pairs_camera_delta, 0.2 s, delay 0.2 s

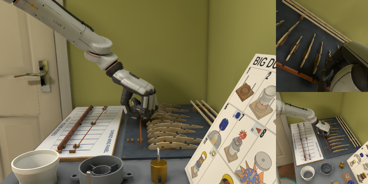R 9 102 890, 3 98 20, 99 0 -14, 0, tips 24 56 155, 27 75 157, 9 61 101, -14 57 90, -30 55 81. Base. Camera 288, -3 -98 -19

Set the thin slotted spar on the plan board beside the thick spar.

position x=-41 y=-33 z=-7 rotation rx=+0.0 ry=+1.0 rz=+0.1 thumb thumb_x=+1 thumb_y=+3 thumb_z=-1 index index_x=+1 index_y=-4 index_z=-2 middle middle_x=+0 middle_y=+0 middle_z=-7 ring ring_x=+0 ring_y=+1 ring_z=-6 little little_x=+0 little_y=+2 little_z=-5
